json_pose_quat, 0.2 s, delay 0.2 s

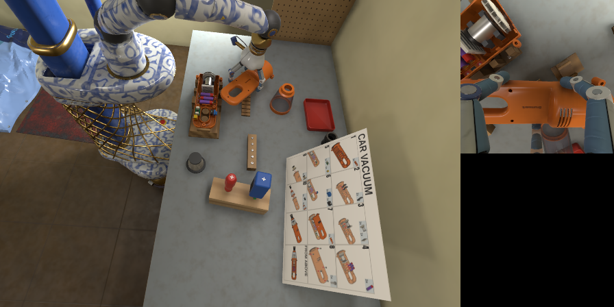R 518 -22 877, -15 9 -98, 90 44 -10, 103, tips 0 -58 146, 39 29 146, -63 34 145. Base. Camera 433 -708 1582, 6 44 -90, 100 4 8
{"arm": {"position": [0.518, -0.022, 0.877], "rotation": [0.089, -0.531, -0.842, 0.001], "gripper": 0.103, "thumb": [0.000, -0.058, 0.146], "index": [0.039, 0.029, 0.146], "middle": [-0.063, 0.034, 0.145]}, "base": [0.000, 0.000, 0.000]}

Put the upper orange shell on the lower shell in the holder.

{"arm": {"position": [0.462, -0.052, 0.890], "rotation": [0.077, -0.431, -0.899, -0.008], "gripper": 0.088, "thumb": [0.000, -0.057, 0.146], "index": [0.033, 0.028, 0.145], "middle": [-0.055, 0.032, 0.147]}}
